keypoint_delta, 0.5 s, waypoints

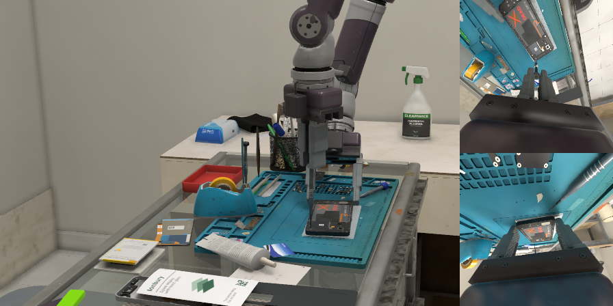R 177 461 1357, -12 80 -59, 98 0 -19, 74. L 126 349 1223, 0 100 0, 57 0 -82, 14. Base. Camera 486, -1 26 96, 100 3 0

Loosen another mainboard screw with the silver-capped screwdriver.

R500500500506500499493500501 L504500499493500512509500490 B500500500
